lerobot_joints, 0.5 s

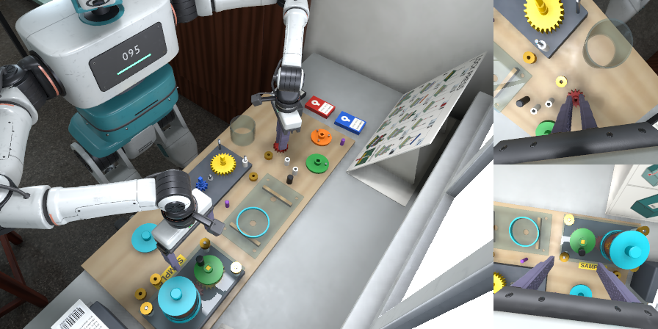R joints 96 35 -96 89 -86 87 -132, 511 -176 105, 1 0 -100, 8 -100 0, 106. L joints 96 53 -107 108 -91 77 -68, 437 252 37, 0 0 -100, -84 54 0, 17. Torso joints 306. Base. Camera 820 -324 909, -38 42 -82, 73 68 0
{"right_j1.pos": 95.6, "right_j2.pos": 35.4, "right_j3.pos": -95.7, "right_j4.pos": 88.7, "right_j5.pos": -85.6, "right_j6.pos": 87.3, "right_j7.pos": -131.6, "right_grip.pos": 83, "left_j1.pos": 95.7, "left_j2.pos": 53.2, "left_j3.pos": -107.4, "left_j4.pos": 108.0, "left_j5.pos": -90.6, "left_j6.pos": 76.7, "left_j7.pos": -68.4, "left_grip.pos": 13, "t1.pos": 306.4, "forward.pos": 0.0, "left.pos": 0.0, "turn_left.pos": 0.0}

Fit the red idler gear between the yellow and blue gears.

{"right_j1.pos": 95.6, "right_j2.pos": 35.4, "right_j3.pos": -95.7, "right_j4.pos": 88.7, "right_j5.pos": -85.6, "right_j6.pos": 87.2, "right_j7.pos": -131.6, "right_grip.pos": 83, "left_j1.pos": 100.6, "left_j2.pos": 48.4, "left_j3.pos": -102.9, "left_j4.pos": 111.8, "left_j5.pos": -85.5, "left_j6.pos": 82.9, "left_j7.pos": -59.3, "left_grip.pos": 0, "t1.pos": 306.5, "forward.pos": -0.1, "left.pos": 0.0, "turn_left.pos": 0.0}
